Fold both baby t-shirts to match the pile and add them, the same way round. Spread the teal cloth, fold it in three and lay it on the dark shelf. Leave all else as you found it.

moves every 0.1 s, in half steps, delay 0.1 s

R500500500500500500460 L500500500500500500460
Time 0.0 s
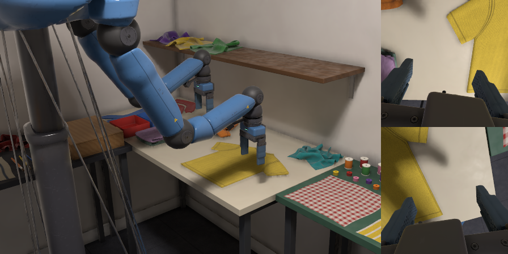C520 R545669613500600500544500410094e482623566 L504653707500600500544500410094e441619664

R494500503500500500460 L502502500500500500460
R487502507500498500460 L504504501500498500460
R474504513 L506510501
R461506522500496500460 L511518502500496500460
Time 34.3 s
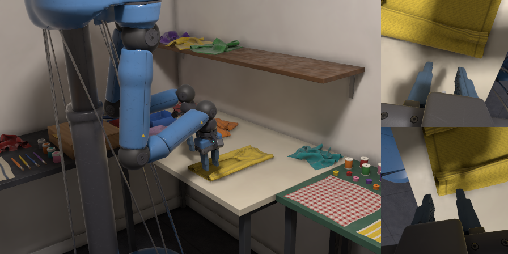C520 R508680623504599512581489558036e447638563 L495678663515599498420511440036e412636687

R496500480500508500500 L509500484500510500500 B501497523
R496500478500508500500 L509500482500508500500 B501497523
R496500478500510500500 L509500482500508500500 B501497523
R496500480500510500500 L509500484500510500500 B502497522
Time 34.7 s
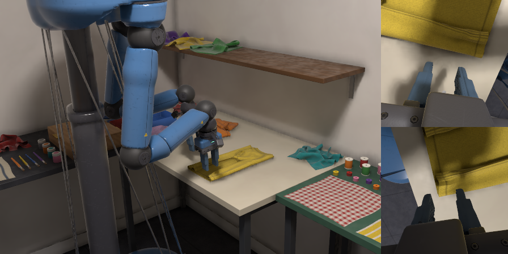C520 R507680623504599512581489558036e448637561 L495678663515599498420511441036e411637685

R496500480500508500500 L509498486500508500500 B502497522
R499498482500508500500 L509498486500508500500 B501498521
R499498484500508500500 L508500486500508500500 B501498520
R495500485500508500500 L506500487500508500500 B501498518
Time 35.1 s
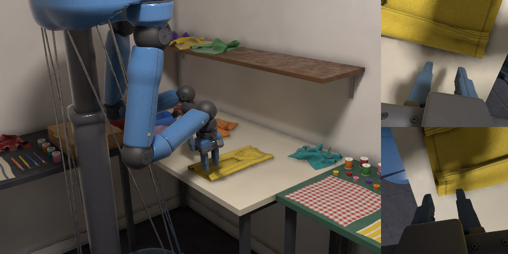C520 R508680623504599512581489558036e450636560 L495678663515599498420511440036e411638683

R495500485500506500500 L506500489500506500500 B501497517
R499500486500506500500 L506500489500506500500 B500498516
R499500486500506500500 L506498489500506500500 B500498514
R498500488500504500500 L504498491498506500500 B501499512
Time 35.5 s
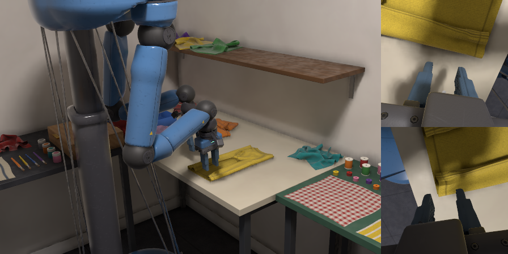C520 R508680623504599512581489558036e451635558 L495678663515599498420511440036e411638681

R498500492500504500500 L503500495 B501499510
R499500494498504500500 L504500497500502500500 B500499508
L503500495 B500499506
R499500496 L501500496500502500500 B500499504
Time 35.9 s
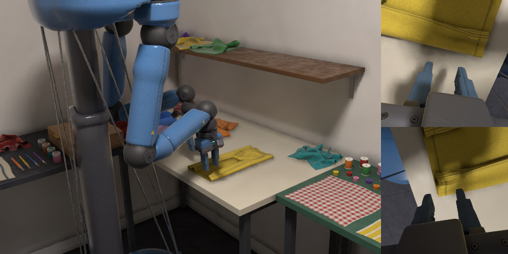C520 R508680623504599512581490558036e452635557 L495678663514599498421510440036e410639680

R499500496
hold
hold
R500502502 L496504491
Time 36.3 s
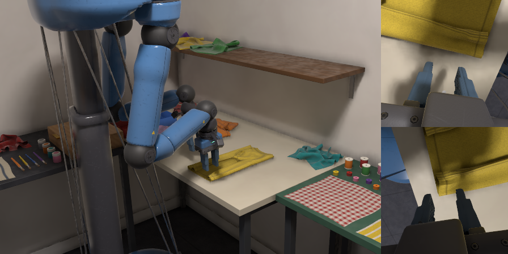C520 R507680622504599512580490559036e452635557 L495678663514599498420510440036e410639679

R498506502 L494510479502500500500
R498512502 L491518465
R498516502502500498500 L489522453502500502500
R499520504 L486526450504500501500
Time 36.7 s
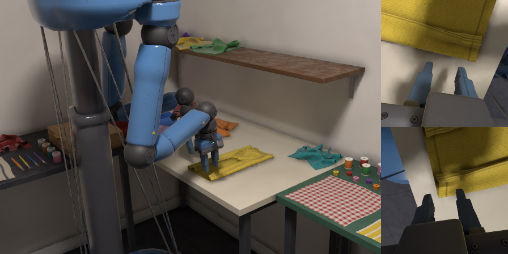C520 R507681623504599512580490559036e452635557 L494680660515599499420511440036e410639681

R499520504502502498500 L487528452
R499520504 L490526461502500500500
R498518502 L493522475
R500516502 L498518488
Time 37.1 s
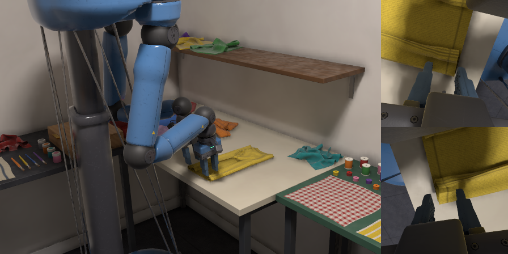C520 R507686624506599512581488558036e452634556 L491686648514599502420512441036e412639683

R500516500 L499518496
R500516500 L500518500
R500516500 L500516500
R500514500 L500514500
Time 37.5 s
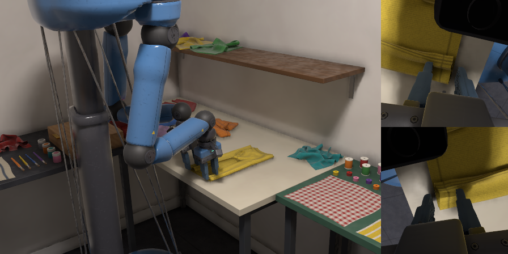C520 R507690624506599512581488558036e452634555 L491691647514599502420512441036e412639683

R500514500 L500512500
R500510500 L500510500
R500506500 L498506500
hold
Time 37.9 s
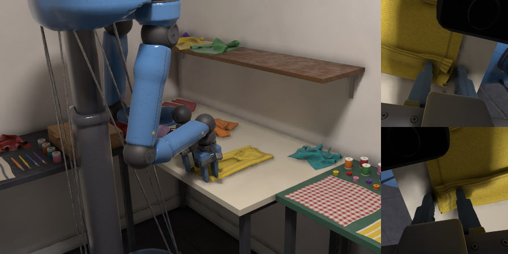C520 R507693624506599512581488558036e452634556 L491693647514599502420512441036e412639683

hold
hold
hold
R507506507502500500482 L507506507500500500482
R514506509 L512506510
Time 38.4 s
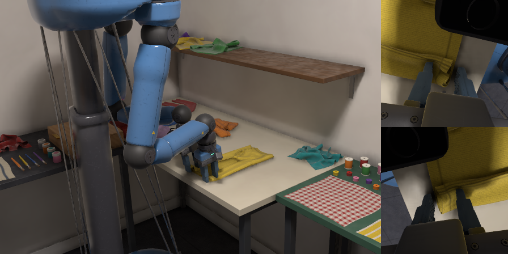C520 R507693624506599512581488558036e452634556 L491693647514599501420512441037e412639683

R514506509 L512506510
hold
R505504505
hold
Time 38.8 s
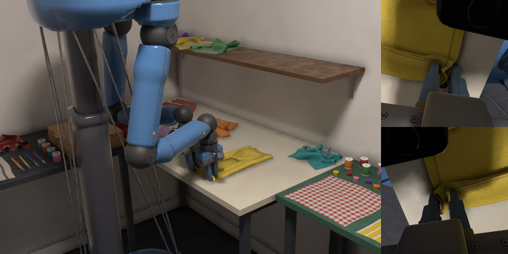C520 R509693625505599512581488558019e453635557 L492693648514599501420512441018e413639682

hold
hold
hold
R505502503500500500491 L505504505500500502491
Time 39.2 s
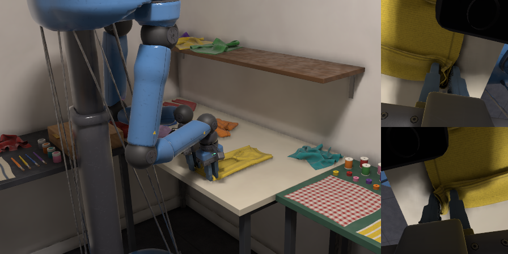C520 R509693625506599513581488558018e453635557 L492693648514599501420512441018e413639683

R509502506500500500491 L508502509500500502491
R507502505500500500491 L507502507500500500491
hold
R502502502500500500493 L498504500500500500495
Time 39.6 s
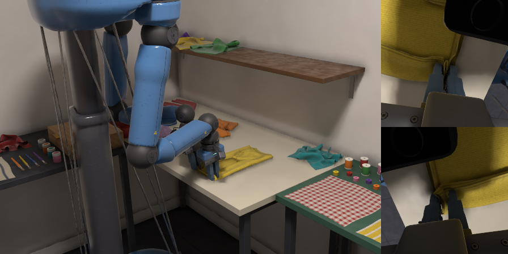C520 R510693626506599513581487558010e454635558 L494693649514599502420512441009e413639682

R500502500500500500495 L498504500500500500495
L498504500500500500495
hold
hold
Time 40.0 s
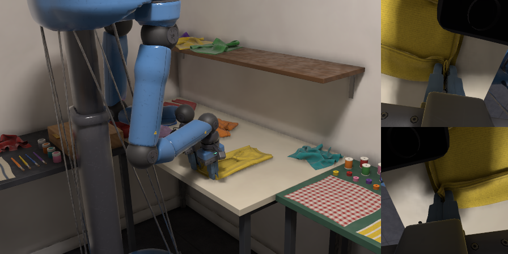C520 R510693626506599513581487557004e454635558 L494693649515599502421513440008e413639682

hold
R500502498498500502490
hold
L498504500500502502490
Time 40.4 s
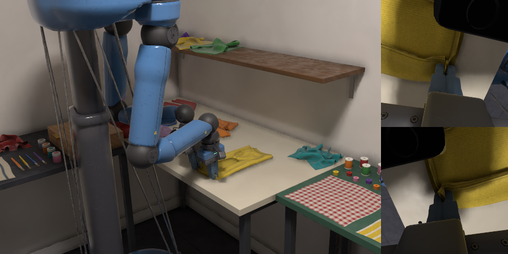C520 R510693626506599513581488557004e454636559 L494693649515599502421513440004e413639682

hold
hold
R502494502500500498500 L502494502
R505484503502500498500 L505484505502500500500
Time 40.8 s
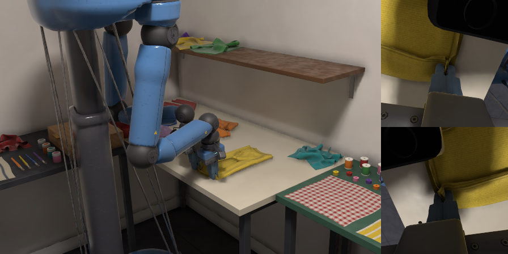C520 R510693626506599513581488557004e454636559 L494693649514599502420513441004e413639682

R509470506502500498500 L510470508502498498500
R514458509502500498500 L514458511503498495500
R517454513503500495500 L517454513503500495500
R519456515503500495500 L519456513503500495500
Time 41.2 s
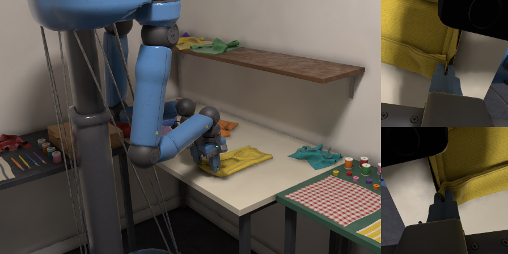C520 R513685628508599515581485557004e455636560 L496685651517599503421515441004e414639681

R523458516503500495500 L523458516503500495500
R526460517503500495500 L526460519504500497500
R531460523 L531460523504500497500
R536462526502500498500 L535462524504500497500
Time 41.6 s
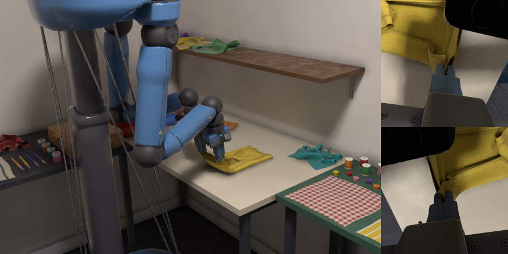C520 R517677631511598517580481557004e458637564 L501677654519598505421518441004e418640679

R538464527503500495500 L538464527503500495500
R540468529503500495500 L540468529505500495500
R540476529503500495500 L542476528
R543484530 L543484530504498497500
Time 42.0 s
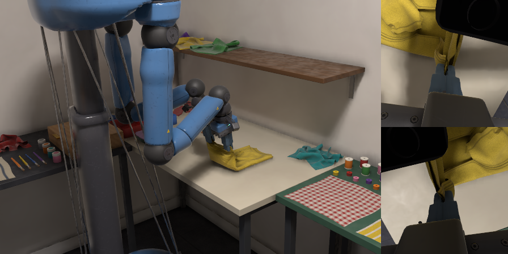C520 R527668638514597519580477556004e465639572 L510668661522597508422523442004e424640677

R543492530 L543492530502498498500
R543498530 L543498530500500500500
R545500532498500500500 L545500532
R547500534498500502500 L547500534498500502500
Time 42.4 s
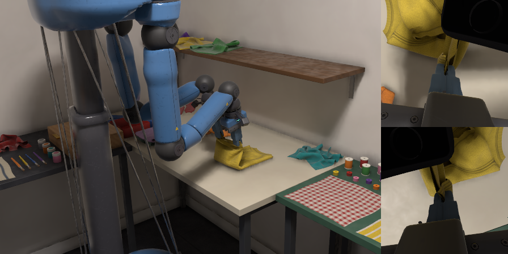C520 R536667645515597519579477556004e474640581 L520667667522597508422523441004e433640675

R545498534498500502500 L545500532
R545500532498500502500 L545500532498500502500
R545506530497500505500 L545506532497502505500
R543512530495500507500 L543514530493502507500
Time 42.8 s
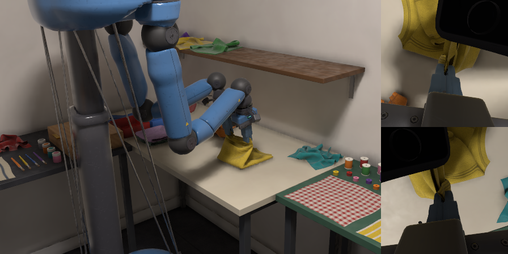C520 R547667652512598518580480557004e484639590 L531667675520598507422520441004e443638675

R543522530492500510500 L543522530492500510500
R541530531490498512500 L541528531492500512500
R536532528490498512500 L536530528490502512500
R533530524490500512500 L533530522491502514500
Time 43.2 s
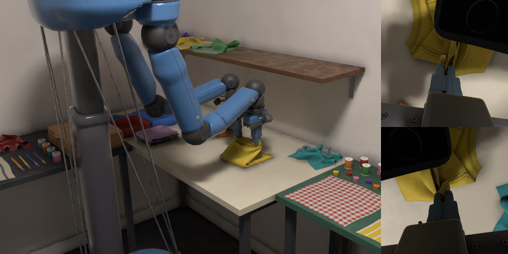C520 R556673659503599511581491558004e495635600 L540673682512599500420509441004e455635677

R529528521489500514500 L528530519489500514500
R524526518489498516500 L524528518487500517500
R521526516487498519500 L521526516487502519500
R521528514485498519500 L521526516487502519500
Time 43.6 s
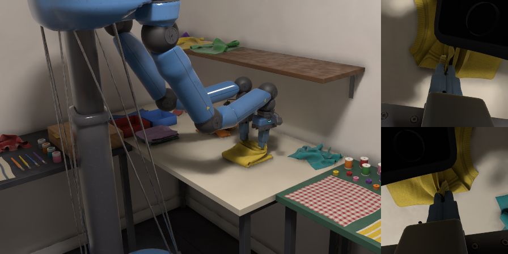C520 R562680664491600502580506559004e506628609 L546680686499600491419494441004e466630681

R521526512485498517500 L519526513487502517500
R516522511489498514500 L516522511487502517500
R510514508492500512500 L512514508490500512500
R505510503494500509500 L505508505495500507500
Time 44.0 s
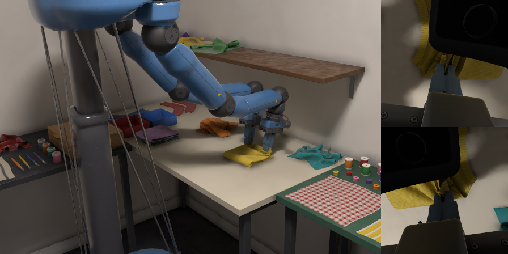C520 R567685667478597492578522559004e518617619 L551685689485597481420477444004e479621686

hold
L500500500
L498500500498500500500
hold
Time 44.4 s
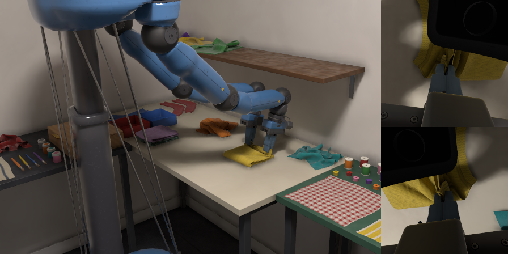C520 R567686667475596491577526558004e522613622 L551686689483597480421475444004e483619687

hold
hold
hold
R500498502500500500528 L502498498502500500528
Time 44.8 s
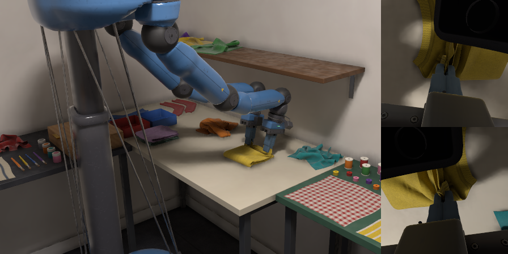C520 R567686667475596490577526558004e522613622 L551686689483596479421474445004e483618687

R501496504 L504496499
R503496506502500498500 L507496503
R505496507 L507496505502500498500
R508498509501500496500 L509498506503500495500
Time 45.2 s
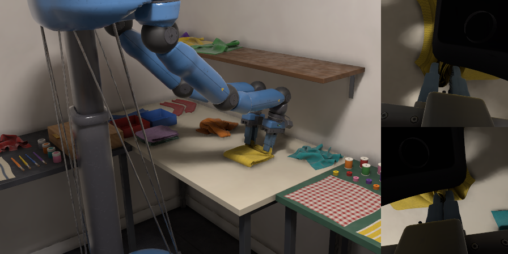C520 R568686668476597491577524558012e522612622 L552686689484597480421475444027e484618687

R510500510505500493500 L511502506505500493500
R512504510507500493500 L514504509507500493500
R516504511508502490500 L514504511506500491500
R519504513508502488500 L519504513508498488500
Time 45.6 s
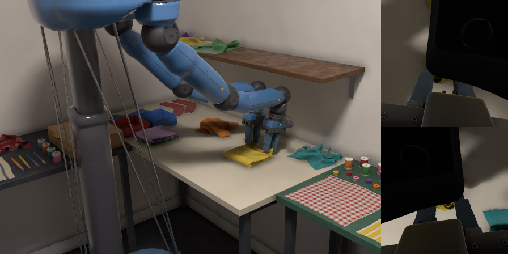C520 R570686670480598494578520559032e522612622 L554686691488598483420480443032e483618687

R519504515508500488500 L519504515510498488500
R524504518510500488500 L524502518509500486500
R529502521511502486500 L529502523509500486500
R529500521511502486500 L529500521509498486500
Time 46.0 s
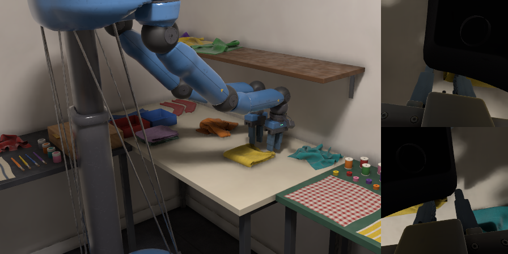C520 R575687674490600502580507559032e521613622 L560687695499600491419494442032e482619687

R521500516509502486500 L521500516511498486500
R512494510509502486500 L512494508511498486500
R503484504509500486500 L502484502509498486500
R498476498509500486500 L498476498510500488500
